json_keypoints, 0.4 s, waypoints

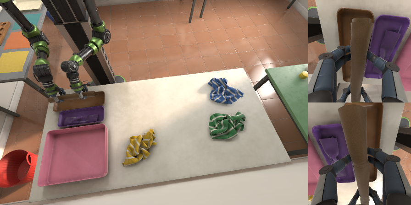R 452 -120 141, -1 0 -100, -100 0 1, 27, tips 0 -22 144, 12 22 146, -12 22 146. L 450 42 141, 0 0 -100, 100 0 0, 25, tips 0 20 144, 12 -22 146, -12 -22 146. Base. Camera 1037 472 1057, -44 5 -90, 15 99 -1
{"right": {"points": [452.3, -119.6, 260.9, 475.0, -119.7, 140.8, 428.4, -119.7, 141.0], "thumb": [0.0, -21.7, 144.0], "index": [11.5, 21.7, 146.3], "middle": [-11.5, 22.4, 146.3]}, "left": {"points": [450.0, 41.3, 261.0, 472.9, 41.7, 141.1, 428.1, 41.8, 140.9], "thumb": [0.0, 20.1, 144.2], "index": [11.5, -21.5, 145.9], "middle": [-11.5, -21.9, 146.3]}, "base": [0.0, 0.0, 0.000]}

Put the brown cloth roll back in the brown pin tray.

{"right": {"points": [452.6, -123.1, 189.0, 468.8, -123.5, 69.1, 436.9, -123.2, 69.0], "thumb": [0.0, -9.2, 140.1], "index": [11.5, 11.2, 143.2], "middle": [-11.5, 10.8, 143.0]}, "left": {"points": [450.9, 37.9, 188.2, 466.4, 38.3, 68.3, 436.4, 38.3, 68.2], "thumb": [0.0, 7.8, 140.2], "index": [11.5, -11.4, 142.8], "middle": [-11.5, -11.0, 143.2]}, "base": [0.0, -0.1, 0.000]}
